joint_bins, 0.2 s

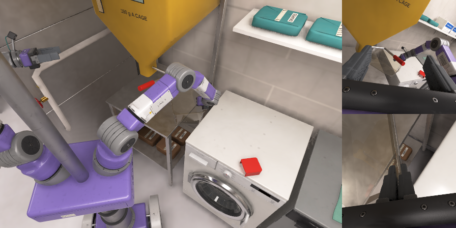R joints 49 49 -21 79 69 42 70, 407 -607 123, 59 6 -81, -5 -99 -11, 7. L joints -5 3 -12 121 74 72 71, 397 58 564, 24 -97 -7, -93 -25 28, 94. Torso joints 392. Camera -436 -311 1037, 65 -9 -75, -16 -99 -2

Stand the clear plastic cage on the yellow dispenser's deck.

115 132 132 128 126 121 127 0 128 128 128 128 128 128 128 255 128
